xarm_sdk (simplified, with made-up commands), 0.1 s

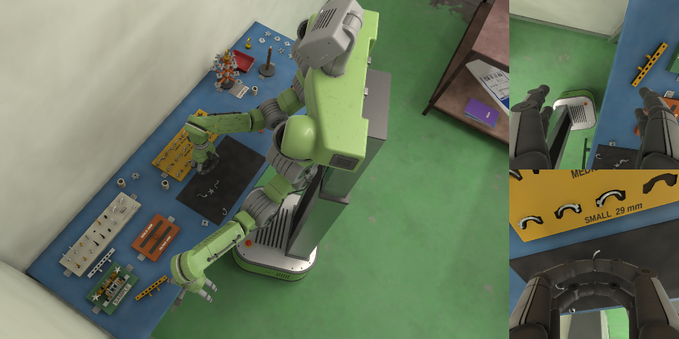R 380 48 40, -16 11 -98, -54 -84 -1, 0, tips 18 -7 131, 18 6 131, -18 5 130, -18 -6 130. L 297 532 129, 0 0 -100, 98 -18 0, 126, tips 18 74 147, 18 -74 147, -18 -74 147, -18 74 147. Base. Camera 150 791 1505, 2 -47 -88, -97 -21 9
right.set_servo_cartesian([379.9, 47.7, 39.7, -179.5, 11.2, -32.6])
right.set_gripper_position(0)
right.move_thumb(18.3, -6.7, 130.6)
right.move_index(18.4, 6.1, 131.3)
right.move_middle(-18.4, 5.3, 130.5)
right.move_ring(-18.4, -6.1, 130.2)
left.set_servo_cartesian([297.3, 532.4, 128.8, 179.9, 0.0, 79.9])
left.set_gripper_position(850)
left.move_thumb(18.4, 74.0, 146.6)
left.move_index(18.4, -74.1, 146.5)
left.move_middle(-18.4, -74.1, 146.5)
left.move_ring(-18.4, 74.1, 146.5)
base.move(0.0, 0.0, 0.0)

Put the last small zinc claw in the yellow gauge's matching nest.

right.set_servo_cartesian([397.8, 15.0, 38.7, -180.1, 10.8, -56.8])
right.move_thumb(18.3, 0.7, 125.6)
right.move_index(18.4, -6.5, 122.8)
right.move_middle(-18.4, -6.2, 123.1)
right.move_ring(-18.4, 5.4, 122.8)
left.set_servo_cartesian([297.2, 532.6, 128.7, 179.9, 0.0, 79.9])
